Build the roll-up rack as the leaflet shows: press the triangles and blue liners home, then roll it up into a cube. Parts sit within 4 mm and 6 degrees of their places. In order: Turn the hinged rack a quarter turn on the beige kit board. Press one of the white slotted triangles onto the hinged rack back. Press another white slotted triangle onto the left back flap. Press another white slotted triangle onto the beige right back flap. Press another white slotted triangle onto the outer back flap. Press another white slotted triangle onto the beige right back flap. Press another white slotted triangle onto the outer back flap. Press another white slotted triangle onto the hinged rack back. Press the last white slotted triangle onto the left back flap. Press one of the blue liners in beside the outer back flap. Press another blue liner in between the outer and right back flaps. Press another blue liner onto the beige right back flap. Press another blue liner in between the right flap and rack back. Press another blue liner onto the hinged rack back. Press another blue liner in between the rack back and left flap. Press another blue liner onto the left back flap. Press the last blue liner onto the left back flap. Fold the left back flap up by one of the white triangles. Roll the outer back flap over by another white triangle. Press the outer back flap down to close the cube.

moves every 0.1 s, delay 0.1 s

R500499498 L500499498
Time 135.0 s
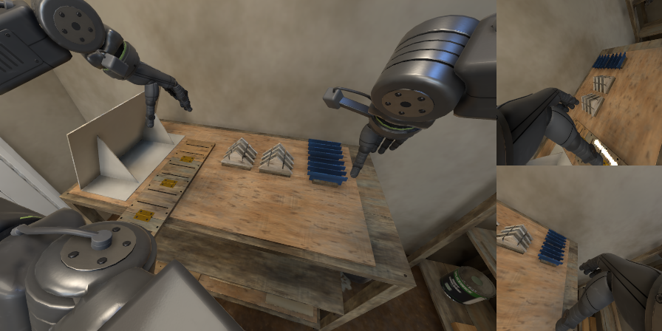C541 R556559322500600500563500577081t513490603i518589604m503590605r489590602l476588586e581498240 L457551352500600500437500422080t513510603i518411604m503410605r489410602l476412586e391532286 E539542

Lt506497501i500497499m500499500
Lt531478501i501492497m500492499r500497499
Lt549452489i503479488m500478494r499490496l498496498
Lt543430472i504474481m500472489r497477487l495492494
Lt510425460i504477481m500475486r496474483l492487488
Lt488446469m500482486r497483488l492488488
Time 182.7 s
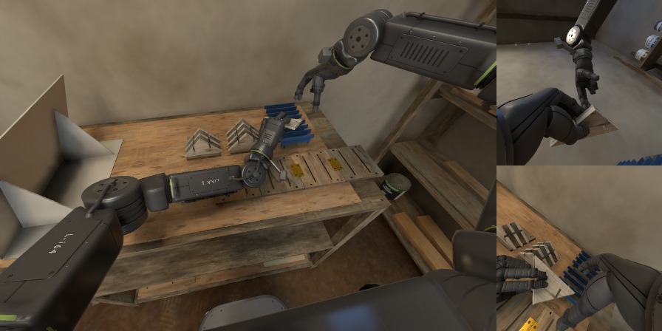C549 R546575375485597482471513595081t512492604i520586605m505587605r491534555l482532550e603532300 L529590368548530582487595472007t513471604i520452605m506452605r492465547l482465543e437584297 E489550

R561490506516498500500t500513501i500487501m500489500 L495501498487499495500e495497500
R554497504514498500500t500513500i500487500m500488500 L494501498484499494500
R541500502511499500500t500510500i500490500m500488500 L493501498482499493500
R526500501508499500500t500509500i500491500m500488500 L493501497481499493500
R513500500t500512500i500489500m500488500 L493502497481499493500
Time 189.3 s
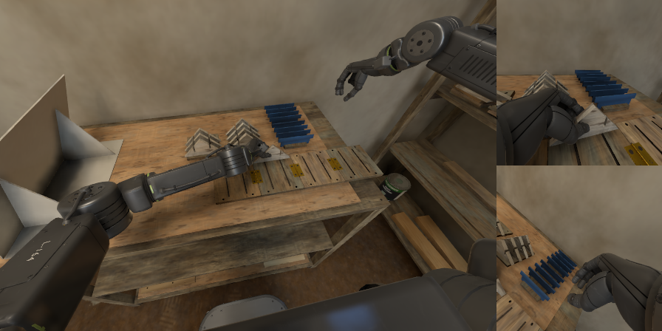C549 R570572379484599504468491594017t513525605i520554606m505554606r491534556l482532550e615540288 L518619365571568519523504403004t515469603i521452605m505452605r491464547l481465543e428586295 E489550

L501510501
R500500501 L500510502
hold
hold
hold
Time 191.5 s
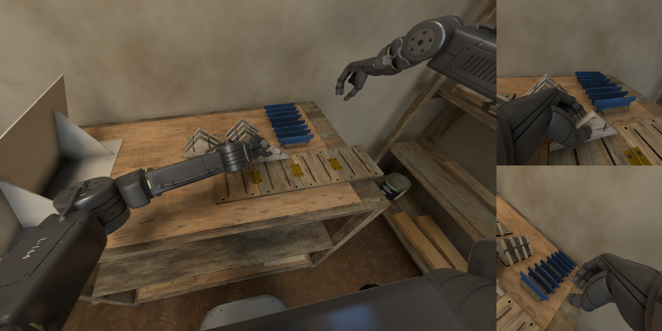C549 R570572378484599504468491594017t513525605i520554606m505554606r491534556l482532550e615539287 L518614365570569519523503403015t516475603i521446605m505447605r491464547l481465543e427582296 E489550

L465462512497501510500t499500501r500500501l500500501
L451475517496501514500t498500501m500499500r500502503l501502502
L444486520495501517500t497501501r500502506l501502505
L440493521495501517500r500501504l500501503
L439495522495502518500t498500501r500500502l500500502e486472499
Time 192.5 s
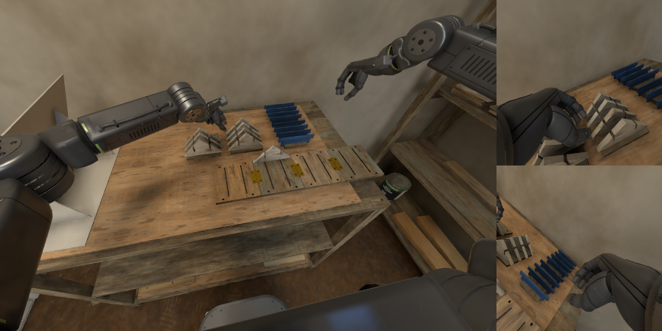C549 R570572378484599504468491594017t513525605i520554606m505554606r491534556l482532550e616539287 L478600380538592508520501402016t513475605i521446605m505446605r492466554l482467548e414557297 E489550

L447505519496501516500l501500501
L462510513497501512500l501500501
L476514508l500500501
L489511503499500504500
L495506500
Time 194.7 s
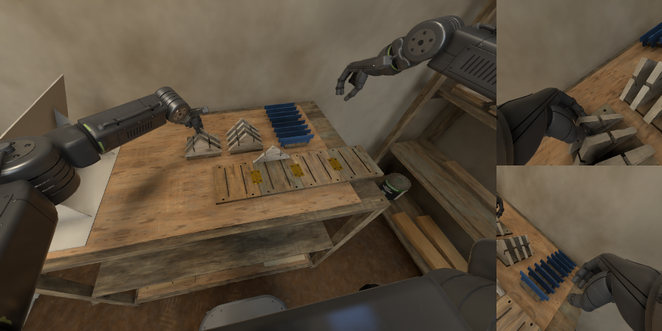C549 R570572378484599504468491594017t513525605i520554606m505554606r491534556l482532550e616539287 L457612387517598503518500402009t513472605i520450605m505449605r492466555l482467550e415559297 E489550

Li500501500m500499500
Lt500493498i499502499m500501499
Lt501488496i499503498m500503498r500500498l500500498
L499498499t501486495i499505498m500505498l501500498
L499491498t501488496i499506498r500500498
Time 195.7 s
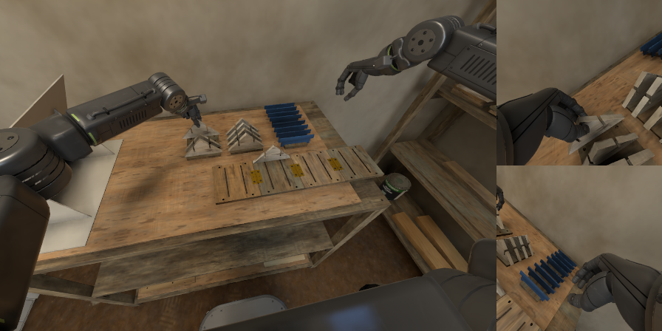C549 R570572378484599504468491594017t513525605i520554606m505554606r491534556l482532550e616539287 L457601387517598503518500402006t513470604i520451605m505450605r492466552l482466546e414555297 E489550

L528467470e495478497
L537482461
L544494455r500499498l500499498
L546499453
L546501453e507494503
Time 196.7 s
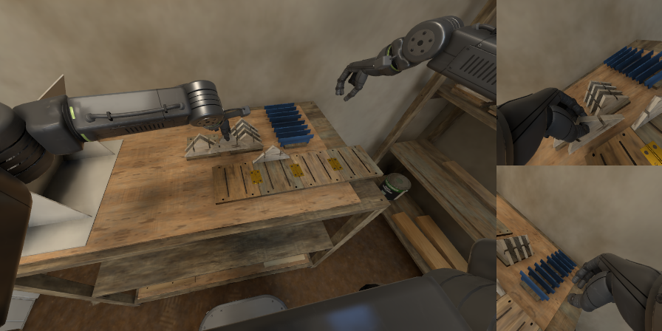C549 R570572378484599504468491594017t513525605i520554606m505554606r491534556l482532550e615539287 L486595359517598504519501402006t513470604i520451605m505450605r492464547l482465543e415545297 E489550

L501529497
L500524498
L500515498
hold
hold
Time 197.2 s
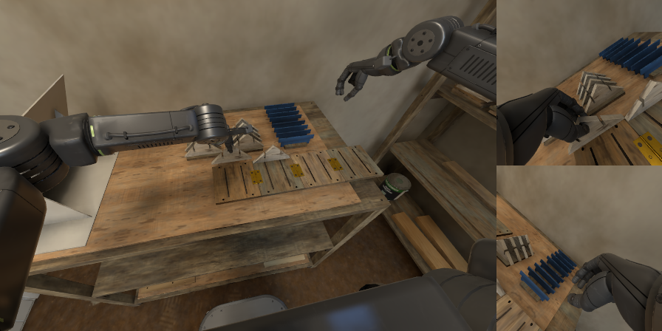C549 R570572378484599504468491594017t513525605i520554606m505554606r491534556l482532550e616539287 L487606358518598504519500402006t513470604i520451605m505450605r492464547l482465543e416551298 E489550

L499500499
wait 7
L499502498501500501500
L500506497503499501500
L500508497
L500508498
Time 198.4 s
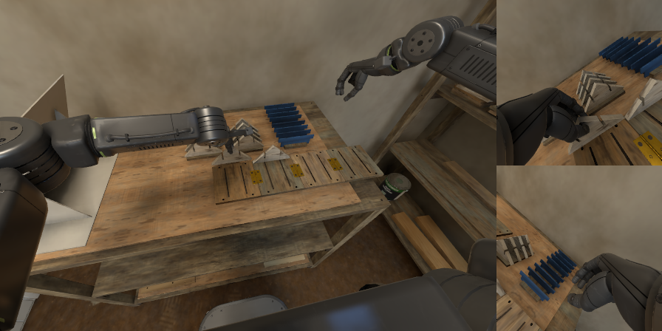C549 R570572378484599504468491594017t513525605i520554606m505554606r491534556l482532550e616539287 L487607358517598505519502402006t513470604i520451605m505450605r492464547l482465543e417552298 E489550

L499507498e503502502
L499506499t501489496i498508497
L499505499
L499505499
L499505498
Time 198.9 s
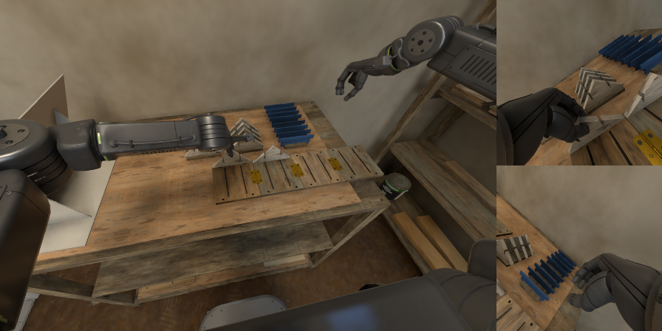C549 R570572378484599504468491594017t513525605i520554606m505554606r491534556l482532550e616539287 L487610358517598507520503402006t513470605i520451605m505451605r492464547l482465543e417553298 E489550

L499505498
hold
hold
hold
hold
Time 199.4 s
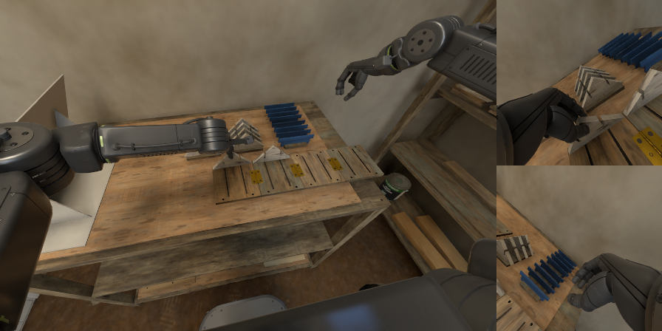C549 R570572378484599504468491594017t513525605i520554606m505554606r491534556l482532550e616539287 L487612358517598507520503402006t513470604i519451605m505451605r492464547l482465543e417554298 E489550

hold
Lt503476490i498513495m500511495r500500501l500500501
L499500499t506462476i497521489m499518489
L500503499t508454465i496525485m499523484
L500507499i496526485
L499510499m498522485r500500499
L498512499l500500499
L499512499
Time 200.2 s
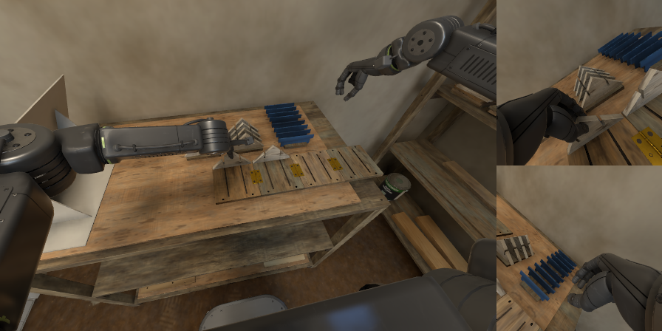C549 R570572379484599504468491594017t513525605i520554606m505554606r491534556l482532550e615539287 L487613358517598507520504402004t513468604i519452605m505452604r492464548l482465543e417555299 E489550

L501512499499500501500t509456465i496525486
L500511500
L499511501
hold
hold
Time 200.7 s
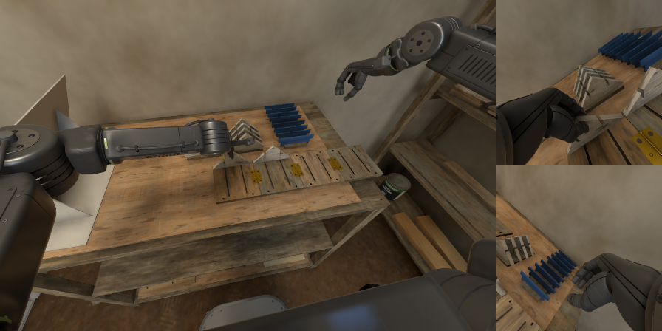C549 R570572379484599504468491594017t513525605i520554606m505554606r491534556l482532550e615539288 L487613359516598507520504402004t513468604i519452605m505452604r492464547l481465543e418555300 E489550

hold
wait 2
L499505500
L499501500t506462476i497519490m499517491
L499500500t501486495i499507498m500506498
Lt500501500i500499500m499500500
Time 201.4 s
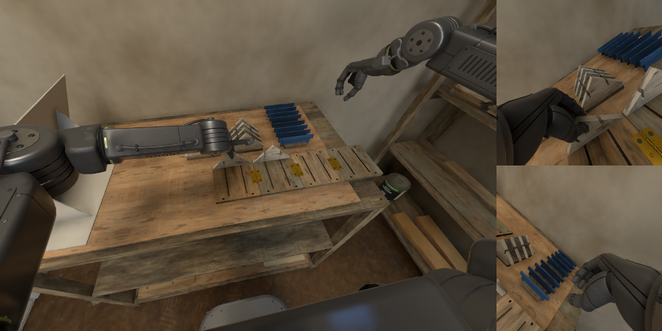C549 R570572379484599504468491594017t513525605i520554606m505554606r491534556l482532550e615539288 L487613359516598507519504402004t513469604i519452605m505452603r492464547l481465543e418555300 E489550

Lm499499500
Lt500500499i500498500m500498500
Lt500500499i500497500m500497500
Lt500504499i500495500m500495500r500500501l500500501
Lt500505500m500495501r500502503
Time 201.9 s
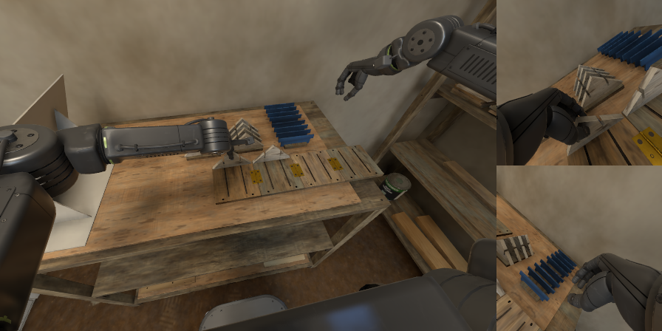C549 R570572378484599504468491594017t513525605i520554606m505554606r491534556l482532550e615539287 L487613358516599506520503402010t513473604i519450605m505450604r492464547l481465543e418555299 E489550

R498499499 L499498499t500504500i501498500m501497501r500501505l500501503
R491502501500501500500 L499491499t500501500m501500501r500501503l501503504
R482505504499501500500 L499482498t500499500r500500502l501502505e498489500
R468511508499502500500 L498469495502501501500r500500502e496479498
R455515512499503500500 L496462490505503502500t500498500i500501500m500502500r500500504l500500503
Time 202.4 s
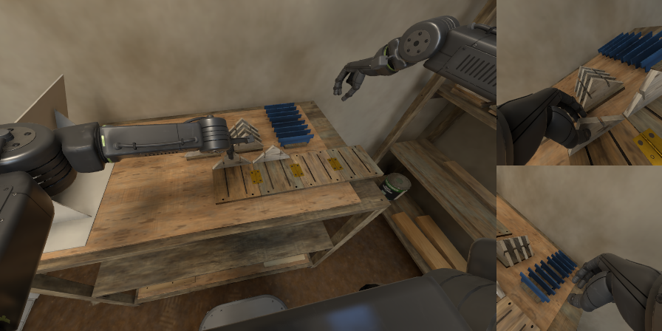C549 R568573379484599504468491595017t513525605i520554606m505554606r491534556l482532550e614539288 L487611358516599506520503402018t513476604i520446605m505446605r492466551l482468547e417554299 E489550

R445519515498503500500e471489532 L492468482510506505500t500496500i500504500m500504500
R440520517498503500500e465489536 L489481474514508507500m500504500
R438521517498503501500e460489537 L487493469516509509500i500504500
R437521517499503501500 L488499467517510509500t500501500i499500500m500501500e481492489
R438521517499504501500 L488501466517511509500t501489496i499505498m499506497r500500499l500499499e486490490
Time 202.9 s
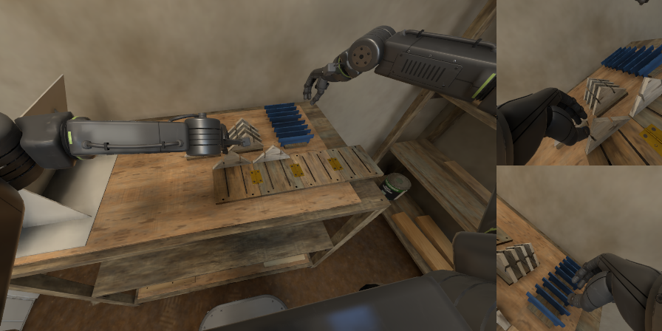C549 R547580386484599501472495596017t513525605i520554606m505554606r491534556l482532550e603535301 L484600352510598520511519402010t513472604i520450605m505450605r492466555l482468550e411546295 E489550

R438522517499504500500 L488504467516511509500t500500501i500501500m500501500r499500500l500499500e487493491
R437521517499504500500 L490515472513509507500t501493498i500503499m500503499e490507494
R437522517498503500500 L492528479510506505500t502481491i498510496m500509495r500500498l501500499e493518498
R437522518498503501500 L495537488t500499500i499500500m500501500r500500501l501500500e500525502
R438522518499503501500 L498539494t501490496i499504498m499504498r500500499l501500499
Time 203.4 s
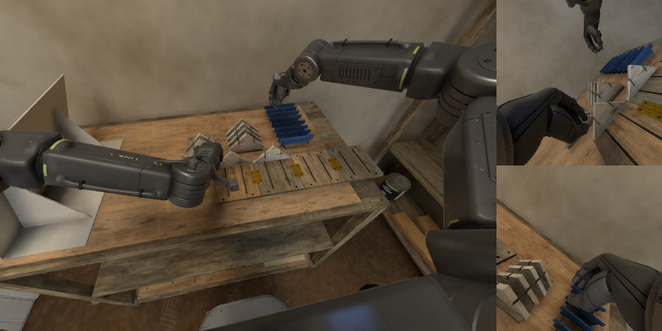C549 R521590394484599499477497597017t513525605i520554606m505554606r491534556l482532550e583534315 L479604341503592540495540408000t514463601i519455603m505455603r491466555l482467550e406546292 E489550

R441524517499503501500 L499534497t499509504i501496502m500494503r500500501l500500501e502530501
R448525514499503500500 L500527498
R462525509 L500516498
R477522505
R490514502501501501500 Lt500501500
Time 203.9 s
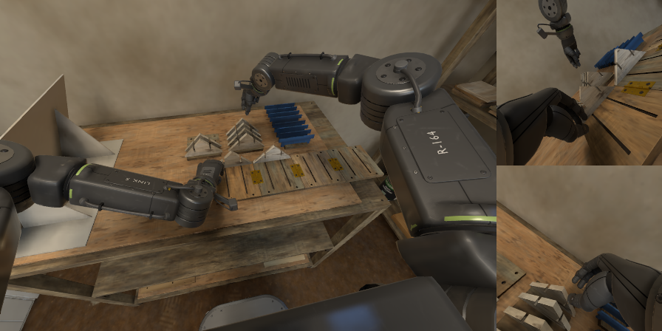C549 R499600401484599496481501598017t513525605i520554606m505554606r491534556l482532550e559542323 L479618339503591542493542409006t512470604i520451605m505451605r492466555l482467550e407557292 E489550

L501500499
R500502499
hold
hold
hold
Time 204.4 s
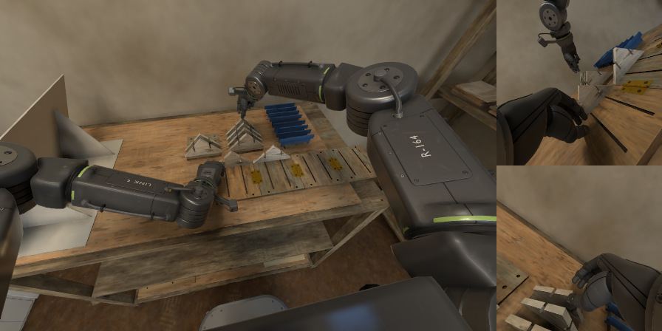C549 R496604402483598497482500598017t513525605i520554606m505554606r491534556l482532550e556545323 L479618339503591542493542409007t512471604i520451605m506451605r492466555l482467550e407557293 E489550

hold
hold
hold
R502499498
L501500499
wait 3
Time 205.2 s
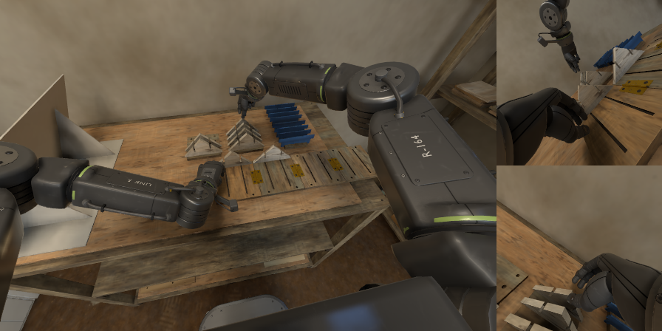C549 R496604402483598497482500598017t513525605i520554606m505554606r491534556l482532550e556544323 L479618339503591542493542409007t512471604i520451605m506451605r492466555l482467550e407558293 E489550

hold
R501504499
R501509499
R501515499499500499500
R501517499
R501517498
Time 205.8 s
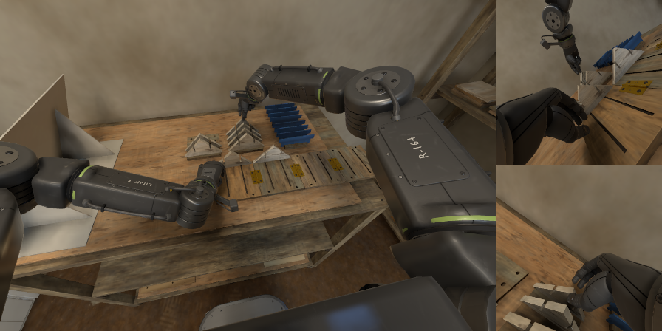C549 R496607402483599497482500598017t513525605i520554606m505554606r491534556l482532550e556546324 L479618339503591542493542409007t512471604i520451605m506451605r492466555l482467550e407558293 E489550

R500514498
R500509498 L500499499
hold
hold
Rt500503500i500496500m500496500
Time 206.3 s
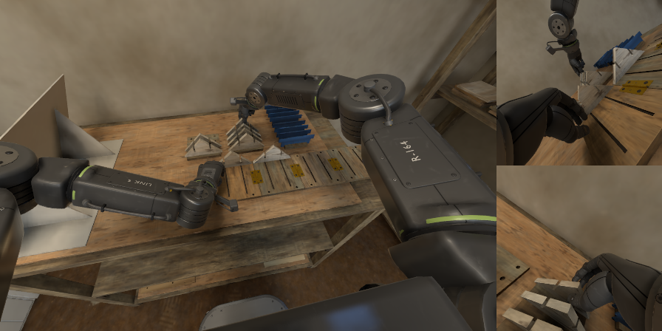C549 R497612402484599496482501598017t513525605i520554606m505554606r491534556l482532550e555549324 L479618339503591542493542409007t512471604i520451605m506451605r492466555l482467550e407558293 E489550

Rt500506500i500494500m500494500
Ri500494500m500494500
Rt500505500i500493500m500494500
Rt500503499i500498499m500498499
Rt501508497i499496498m500497497r500500499l501501499
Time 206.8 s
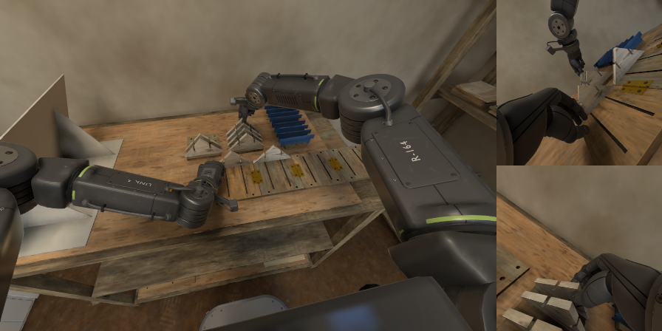C549 R496612402484599496482501598008t513528605i520548606m505548607r491534556l482532550e555549324 L479618339503591542493542409007t512471604i520451605m506451605r492466555l482467550e407558293 E489550

Rt501513495i499496497m500495496r500500497l501500498
Rt501514495i499494498
R500497498m499494498l501500498 L500500499
R500490498t501512496r500500498l501500498 L500505498501501500500
R500480498r500500498 L501511498
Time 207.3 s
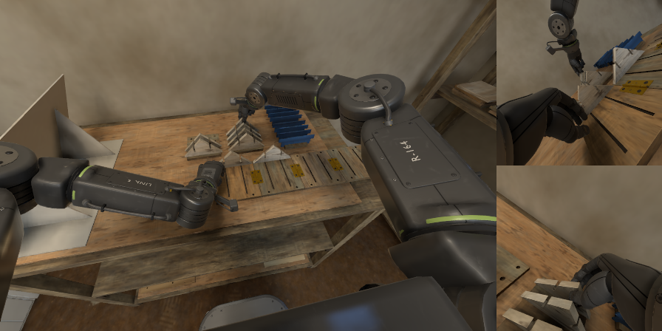C549 R496612402484599496482501598007t513529604i520549606m505549605r492534553l483533548e555549324 L479618339503591542493542409007t512471604i520451605m506451605r492466555l482467550e407558293 E489550

R500464498r500500498l500500498e501483499 L501513498
R502452497e504475497 L500512498
R513448493r500500498l500500498 L500510498
R526453486 L500508499
R541469479
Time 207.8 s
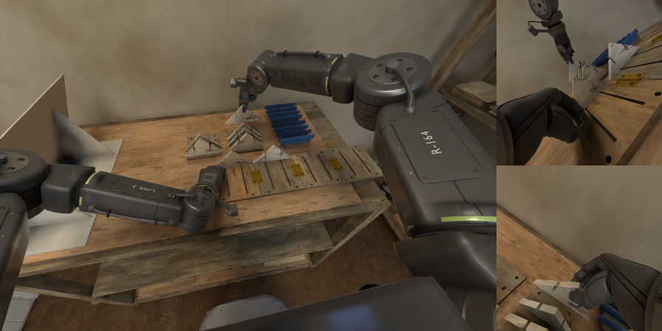C549 R499596401484599497482500598007t513529604i520548606m505549606r492534550l482533545e558541323 L479623339503591542493542410006t512469604i520451605m506451605r492466555l482467550e408561293 E489550

R553484474i498493497r500501498l500501499
R560495471e562489479 Lt500503501
R562499470e561492475 Lt501504501
R562500469e560497471 L500502500t501506502
R561500468t502512496i499494498m500494497r500501499l500501499e557500468
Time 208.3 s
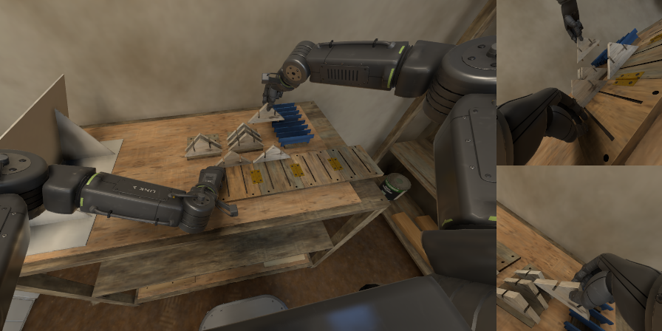C549 R520590391484599497482500598006t512529604i520548605m505548606r492534548l482534544e581533316 L479624339503591542493542410003t512467603i520451605m506451605r492466555l482467550e407562293 E489550

R562500468 Lt501507502
R562500469 Lt501508502
R562501469 Lt501509502
R559503470 Lt501510503
R548511475 Lt501510503
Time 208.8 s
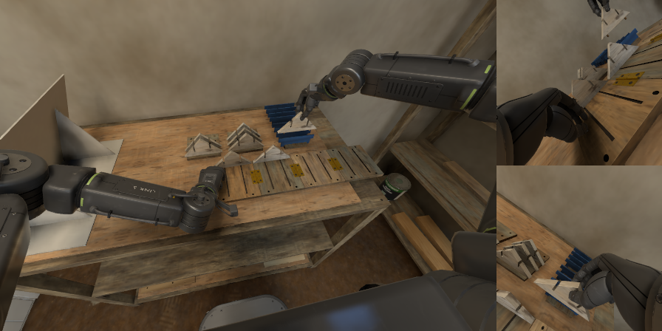C549 R546590378483599497482500598007t513529604i520548605m505548605r492535548l482535543e604535301 L479624339503591542493542410003t512467603i520451605m506451605r492466555l482467550e407562293 E489550

R535522481499499500500 Lt501511503
R520530489 Lt502512503
R509533495
R502530498 Lt502513502
R500525499 Lt502514502
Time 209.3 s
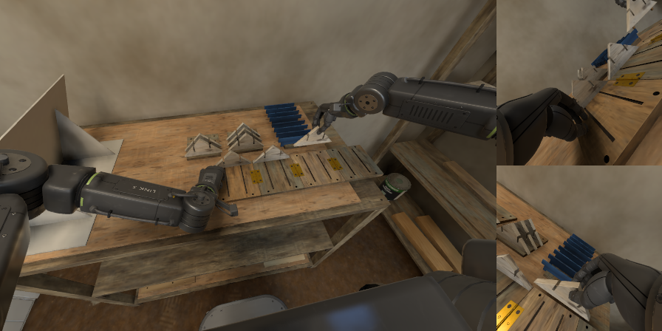C549 R558600372483598496481501598007t513529604i520548605m505548605r492535548l482535543e614542291 L479623339503590542493543410004t512467604i520451605m506451605r492466555l482467550e407562293 E489550

R500516499
Lt502514503
Lt502514503
R499499499 Lt502515503
hold
Lt503516503
hold
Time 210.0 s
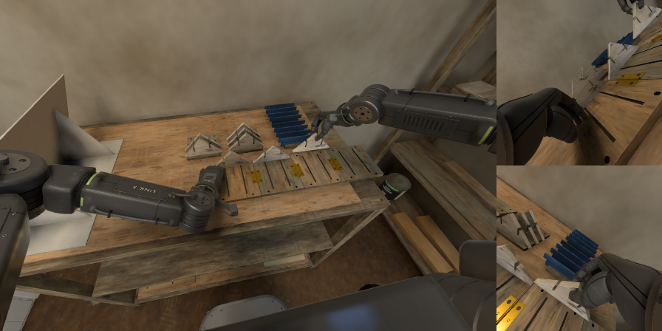C549 R558605372483599496481501598007t513529604i520548605m505548605r492535548l482535543e614544292 L479623339503590543493543410005t513468604i520451605m506451605r492466555l482467550e407562293 E489550

R499499499 Lt503517503
R498499499
R498499500 Lt503518503
hold
hold
R499499499 Lt502519503
hold
hold
Lt502520503
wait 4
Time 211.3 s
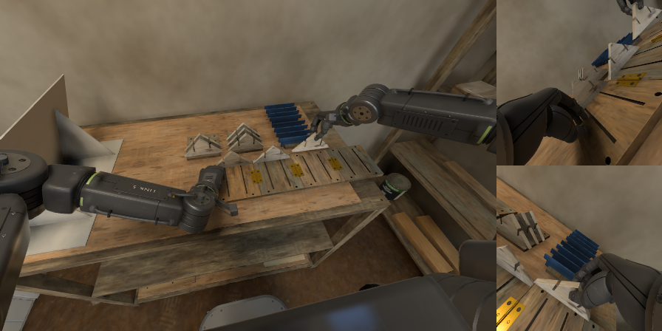C549 R557605372483599496481501598007t513529604i520548605m505548605r492535548l482535543e613544292 L479623339503590543493543410006t513470604i520451605m506451605r492466555l482467550e407561293 E489550

R500504499502499500500 Lt503520503
R501509498503498501500
R501511498
R501510499
R500507499 Lt502520502
R499506499
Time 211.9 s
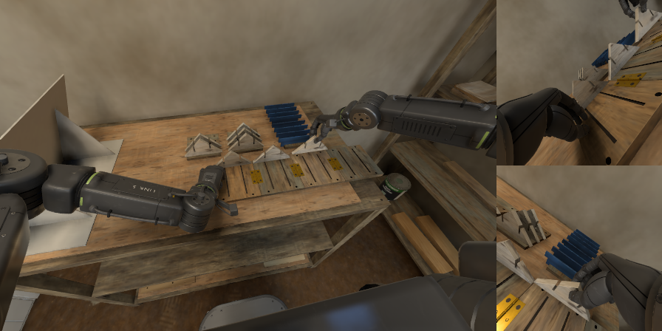C549 R558609372482598498480498598007t513529604i520548605m505548605r492535548l482535543e614546292 L479623339503590543493543410006t513470605i520451605m506451605r492466555l482467550e407561293 E489550

R499505499
R499505499
R499505499
R499505499t500512496r499501499
hold
